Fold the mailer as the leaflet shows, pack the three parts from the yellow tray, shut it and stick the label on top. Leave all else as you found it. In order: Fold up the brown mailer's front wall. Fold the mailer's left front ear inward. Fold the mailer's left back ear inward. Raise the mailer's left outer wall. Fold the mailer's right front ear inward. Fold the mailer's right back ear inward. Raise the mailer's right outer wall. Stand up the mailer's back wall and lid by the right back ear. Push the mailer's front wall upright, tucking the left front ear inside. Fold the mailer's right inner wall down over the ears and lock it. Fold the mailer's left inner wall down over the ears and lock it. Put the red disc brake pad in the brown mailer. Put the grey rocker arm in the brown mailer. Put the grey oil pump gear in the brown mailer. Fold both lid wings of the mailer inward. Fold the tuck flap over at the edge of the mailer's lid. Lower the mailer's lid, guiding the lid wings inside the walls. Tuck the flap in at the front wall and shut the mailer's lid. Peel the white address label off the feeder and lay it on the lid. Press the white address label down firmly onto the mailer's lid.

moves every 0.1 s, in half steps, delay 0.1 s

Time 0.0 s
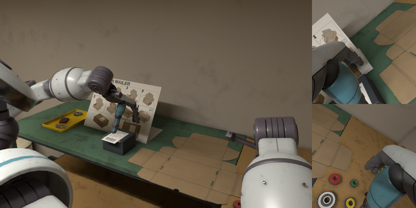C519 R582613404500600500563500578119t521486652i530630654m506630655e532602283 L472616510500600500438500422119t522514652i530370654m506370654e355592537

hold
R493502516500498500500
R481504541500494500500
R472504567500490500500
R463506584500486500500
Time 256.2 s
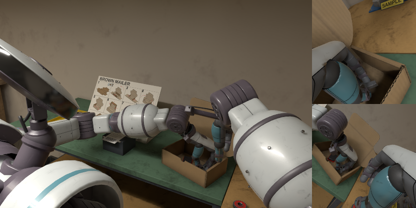C519 R552592419505599513536486592036t521530653i530586655m506586655e568581282 L555647476501600500403501476011t521460653i530431655m505428654e425618511

L500502500t502482494i499512495m501507497
Lt501494498i500504498m500502499
Lt500501500i500499500m500499500
hold
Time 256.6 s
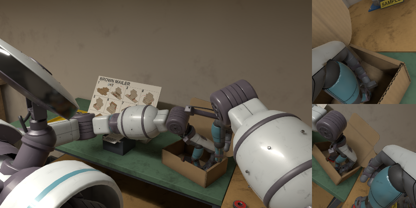C519 R552592419505599513536486592036t521530653i530586655m506586655e568581282 L555648476501600500403501476012t521461653i530431654m505428654e425619511

Li500499500m500499500
Lt500501500i500499500
Lt500502500i500497500m500497500
Lt501505500i500492500m500494500
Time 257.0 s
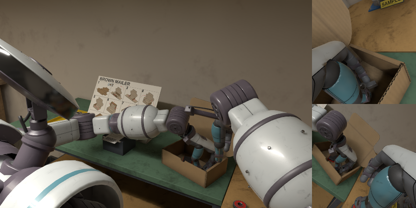C519 R552592419505599513536486592036t521530653i530586655m506586655e568581282 L555648476501600500403501476015t520463653i530428655m505426655e425619511

hold
Lt501501500m501497500
Lt500498500
Lt500497500
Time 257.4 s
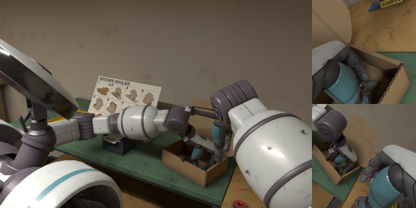C519 R552592419505599513536486592036t521530653i530586655m506586655e568581282 L555648476501600500403501476026t521466653i530420655m506420655e425619511

hold
hold
L500472500
L500442500
L500420500e508452507
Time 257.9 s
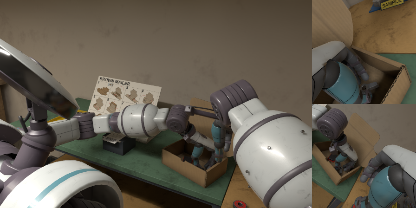C519 R552592419505599513536486592036t521530653i530586655m506586655e568581282 L555645477502600500403502476023t521464653i530420655m506420655e425618511

L497418500t500501500i500499500m500499500
L487428506t500505500i500495500m500495500
L471450515500498500500
L445470534502494499500t500504500
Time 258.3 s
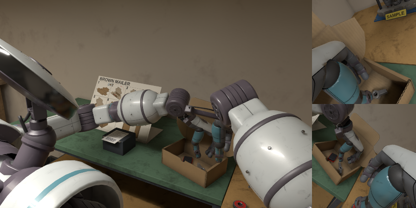C519 R552592418505599513536486592036t521530653i530586655m506586655e568581282 L553629477502600501403502476029t521467653i530417655m506417655e426609513

L422482547502492496500e417496531
L404492557502490496500e400500532
L395492561502488496500e392504528
L391492562503488497500e384504525
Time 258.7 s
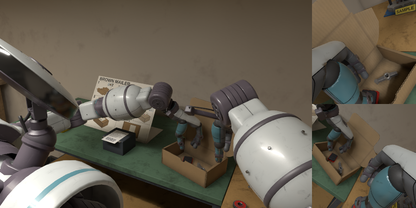C519 R552592419504599513536486592036t521530653i530586655m506586655e568581282 L536626487505600503405505470034t521469653i530415655m506415655e411608518

L387492563502488499500e377502520
L383492566502488499500e374500512
L383490569502488496500e370498505
L383490569502488496500e371496496
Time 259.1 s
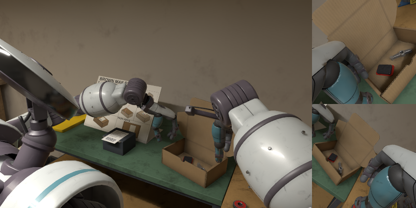C519 R552592419504599513536486592036t521530653i530586655m506586655e568581282 L513624501507600505408509462034t521469653i530415655m506415655e385609522

L385492567503488497500e373494489
L386492566503488497500e372492482
L385492567503486497500e369490475
L385492567502486496500e373486467
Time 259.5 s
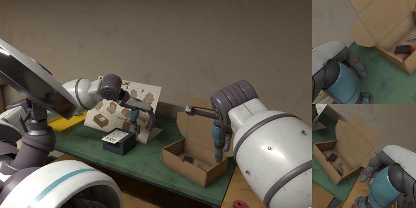C519 R552592419504599513536486592036t521530653i530586655m506586655e568581282 L488622515510599508412513454034t521469653i530415655m506415655e356608520

L385490567502488496500e372482459
L385490567502488496500e377480453
L385490567503488497500e382476446
L385490565503488497500e384474439
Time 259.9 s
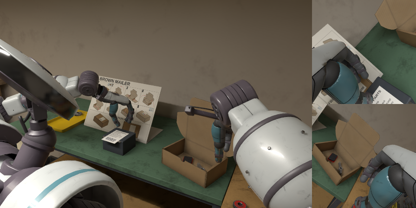C519 R552592419504599513536486592036t521530653i530586655m506586655e568581282 L464620530512599511417516446034t521469653i530415655m506415655e328605512

L385490565502486496500e390468434
L385492567502486496500
L385492567505488496500
L385492567505488496500
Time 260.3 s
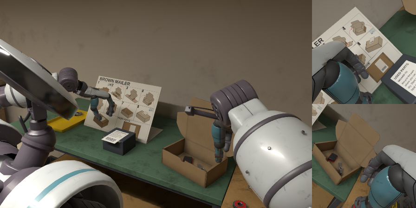C519 R552592419504599513536486592036t521530653i530586655m506586655e568581282 L439617544514598514423520439034t521469653i530415655m506415655e305598498

L386490566502486496500
L389490566502486496500
L392494570505488496500
L410504580505488496500
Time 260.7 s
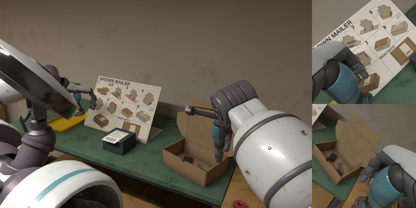C519 R552592419504599513536486592036t521530653i530586655m506586655e568581282 L415616558515597518430523433034t521469653i530415655m506415655e289591483

L432514591502488496500
L455528606502490496500
L467536619503490497500
L471538624503490497500
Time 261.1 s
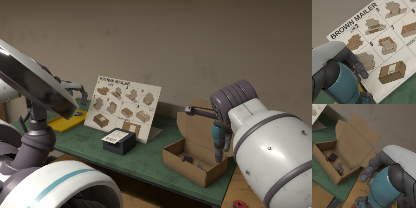C519 R552592418505599513536486592036t521530653i530586655m506586655e568581282 L403618575517596520435526429034t521469653i530415655m506415655e285589479

L472536625503488497500
L471536624505488496500
L473536622506488498500e545526546
L473536617506490498500
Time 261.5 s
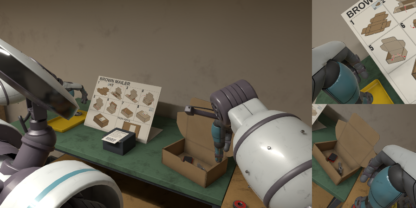C519 R552592419505599513536486592036t521530653i530586655m506586655e568581282 L395627605518596523442529424034t521469653i530415655m506415655e293596488

L478530610506490498500
L484532588503492497500
L489530563504494499500
L493536536503496500500
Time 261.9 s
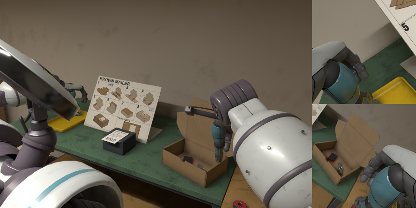C519 R552592419505599513536486592036t521530653i530586655m506586655e568581282 L390634625518595526447532421034t521469653i530415655m506415655e303601496

L499540514
L503528503
L503510500
hold
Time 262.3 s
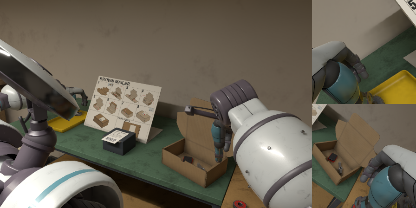C519 R552592419505599513536486592036t521530653i530586655m506586655e568581282 L389640629518595527448532421034t521469653i530415655m506415655e306603498

hold
hold
hold
L500502500
L500504500
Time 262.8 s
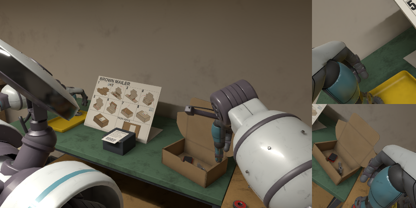C519 R552592419505599513536486592036t521530653i530586655m506586655e568581282 L390640629518595527448532421034t521469653i530415655m506415655e306603498

L500508500
L498508501
L498508501
L499506498
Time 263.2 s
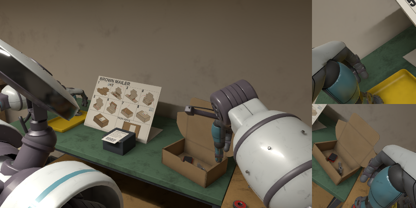C519 R552592419505599513536486592036t521530653i530586655m506586655e568581282 L390641629518595527448532421034t521469653i530415655m506415655e306604498

L499508498
L499508498
L498508501
L498508501
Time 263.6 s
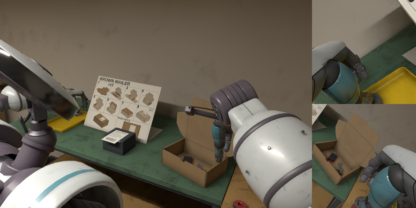C519 R552592419505599513536486592036t521530653i530586655m506586655e568581282 L389643629518595527448532421034t521469653i530415655m506415655e306604498

L500508500
L500500500
hold
hold
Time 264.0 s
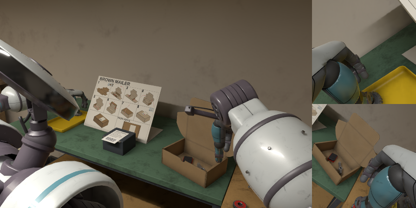C519 R552592419505599513536486592036t521530653i530586655m506586655e568581282 L389643629518595527448532421033t521469653i530415655m506415655e306604498

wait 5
L499502498
L495504494t500501500
L490504488
L486504483
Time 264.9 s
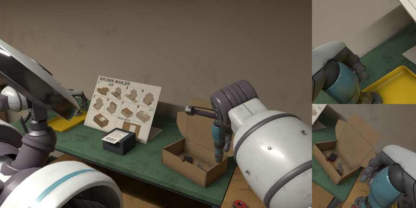C519 R552592419505599513536486592036t521530653i530586655m506586655e568581282 L389643628518595527448532421032t521468653i530415655m506415655e305604497

L485502481t500503500
L485502481
L486502483t500504501
L486502483
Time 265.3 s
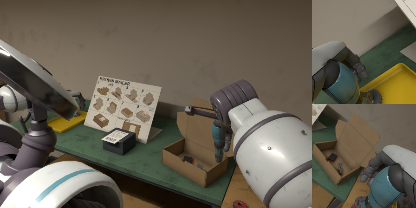C519 R552592419505599513536486592036t521530653i530586655m506586655e568581282 L386643624518595527448532421032t522468653i530415655m506415655e301602494

L486502483
L486504483t499504501
L485504484
L488502489
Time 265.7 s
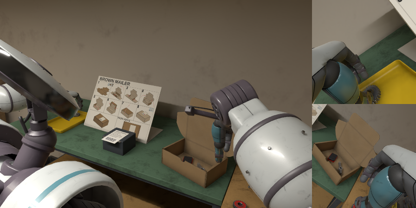C519 R552592419504599513536486592036t521530653i530586655m506586655e568581282 L383643621518595527448532421033t522468653i530415655m506415655e297600491

Lt500502500
L500500500t500499500
hold
Lt500498500
hold
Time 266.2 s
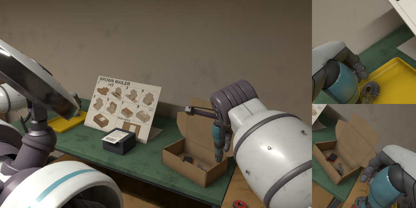C519 R552592419505599513536486592036t521530653i530586655m506586655e568581282 L382644619518595527448532421035t521470654i530415655m506415655e296599490

L500498500
L500488500
L500474500
L500456500
L500444500
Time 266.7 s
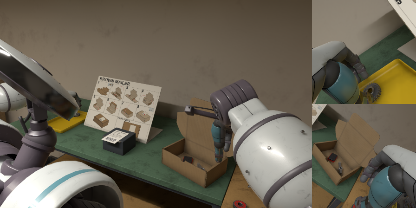C519 R552592419505599513536486592036t521530653i530586655m506586655e568581282 L382641619518595527448532421034t521470654i530415655m506415655e296599490

L500442500
L500448500
L500468500
hold
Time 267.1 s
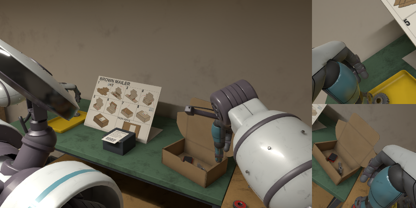C519 R552592419505599513536486592036t521530653i530586655m506586655e568581282 L382630619518595527448532421034t521470654i530415655m506415655e296598490

hold
L500500500
hold
Lt500503500i499495501m500502498
Lt500515502i497482503m500516487
Lt500530501i495471501m501526468
